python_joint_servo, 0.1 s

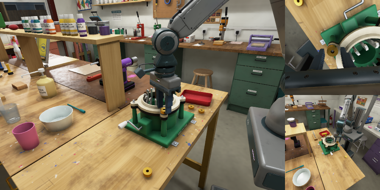R joints -1 19 23 113 -10 50 155, 472 154 1008, 0 0 -100, 81 -59 0, 38. Torso joints 532. Camera 316 643 1312, 39 -80 -44, -91 -42 -4
arm.servo_j([-0.018, 0.333, 0.406, 1.976, -0.172, 0.871, 2.712])
arm.gripper.move(0.038)
torso.move(0.532)

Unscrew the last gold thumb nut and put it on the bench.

arm.servo_j([-0.022, 0.344, 0.399, 1.990, -0.180, 0.845, 2.718])
